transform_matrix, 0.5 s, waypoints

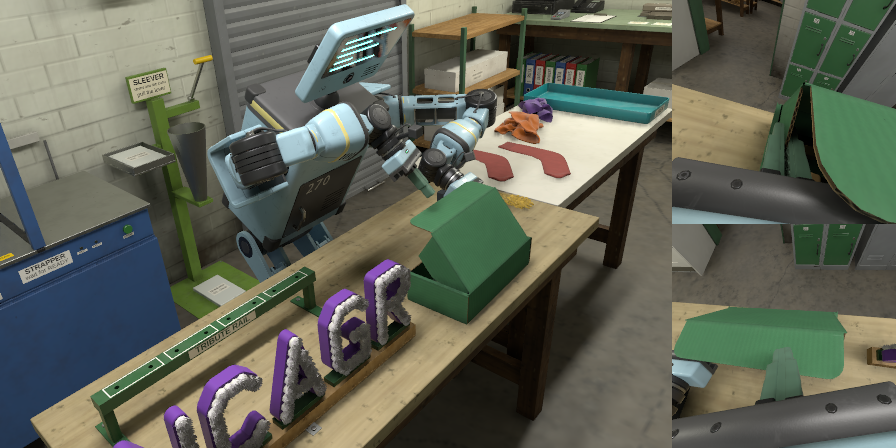R 498 -64 259, 62 21 -76, 33 -95 0, 0. L 556 148 133, 90 2 -43, 4 -100 4, 2. Base. Camera 1174 -1063 829, -62 63 -47, 74 67 -7
right matrix: 0.718 0.325 0.616 0.498 0.245 -0.946 0.214 -0.064 0.652 -0.003 -0.758 0.259; gripper: 0.000
left matrix: 0.432 0.042 0.901 0.556 0.050 -0.998 0.022 0.148 0.900 0.036 -0.434 0.133; gripper: 0.002
base: 0.000 0.000 0.000

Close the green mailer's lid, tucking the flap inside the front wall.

right matrix: 0.728 0.348 0.591 0.497 0.264 -0.937 0.227 0.000 0.633 -0.009 -0.774 0.226
left matrix: 0.443 0.040 0.895 0.556 0.052 -0.998 0.019 0.149 0.895 0.038 -0.445 0.131; gripper: 0.000
